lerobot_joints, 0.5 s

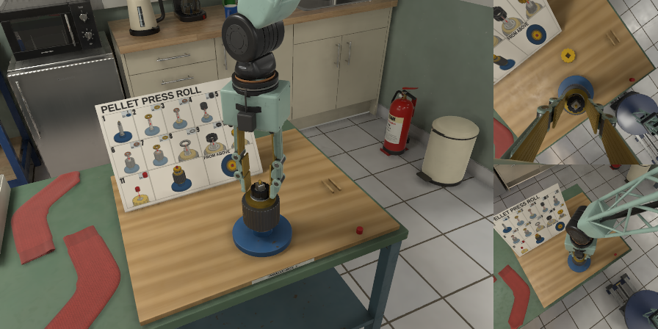R joints -27 46 102 0 32 -108, 731 350 179, 0 0 -100, -71 -70 0, 56. Torso joints 262. Camera 84 617 719, 77 -28 -57, -38 -92 -5
{"j1.pos": -26.6, "j2.pos": 45.6, "j3.pos": 102.4, "j4.pos": -0.2, "j5.pos": 32.0, "j6.pos": -108.0, "grip.pos": 32, "t1.pos": 261.7}

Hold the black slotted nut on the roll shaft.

{"j1.pos": -26.6, "j2.pos": 45.6, "j3.pos": 102.4, "j4.pos": -0.2, "j5.pos": 32.0, "j6.pos": -142.9, "grip.pos": 9, "t1.pos": 261.7}
